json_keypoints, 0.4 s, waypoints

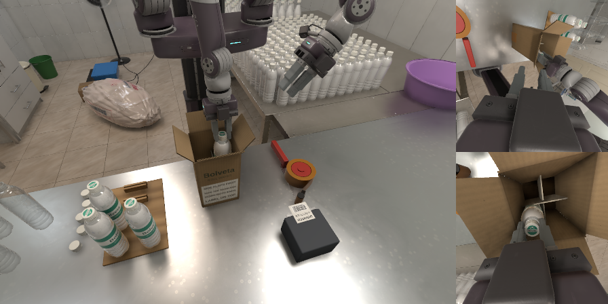R 436 -60 232, 14 0 -99, -2 -100 0, 30. L 469 123 384, 0 -63 -77, -1 -77 63, 30. Base. Camera 952 -189 690, -68 19 -71, 28 96 -1
{"right": {"points": [420.0, -60.1, 351.3, 436.8, -35.5, 232.4, 436.0, -85.1, 232.4]}, "left": {"points": [469.1, 198.8, 476.6, 469.2, 103.4, 399.7, 469.7, 142.1, 368.0]}, "base": [0.0, 0.0, 0.000]}

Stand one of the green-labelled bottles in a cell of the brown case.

{"right": {"points": [419.7, -60.6, 334.1, 436.4, -28.5, 215.2, 435.3, -93.1, 215.2]}, "left": {"points": [468.2, 198.7, 477.0, 468.3, 103.3, 400.1, 468.7, 142.0, 368.4]}}
